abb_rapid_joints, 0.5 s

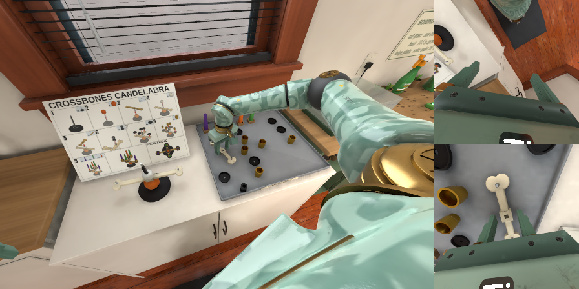R joints 88 55 -104 92 -121 78 17, 503 -334 25, 1 0 -100, 0 100 0, 43. L joints 102 62 -75 136 147 -126 146, 352 240 263, 0 0 -100, -45 89 0, 110. Torso joints 278. Base. Head -37 48. Camera 154 -47 552, 54 -40 -74, -60 -80 0
T_ROB_R: MoveAbsJ [88.3,55.0,-103.7,92.1,-120.6,78.5,17.4], vmax, fine, tool0;
T_ROB_R: g_MoveTo 43.5;
T_ROB_L: MoveAbsJ [101.8,62.3,-74.9,136.0,147.3,-125.8,146.2], vmax, fine, tool0;
T_ROB_L: g_MoveTo 110.0;
Set_torso [278.1];
Set_base [0.0,0.0,0.0];
Set_head [-36.6,47.7];

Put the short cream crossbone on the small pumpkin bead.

T_ROB_R: MoveAbsJ [87.6,54.8,-103.7,91.8,-120.7,77.8,17.8], vmax, fine, tool0;
Set_base [-0.1,0.0,0.0];
Set_head [-36.5,47.8];
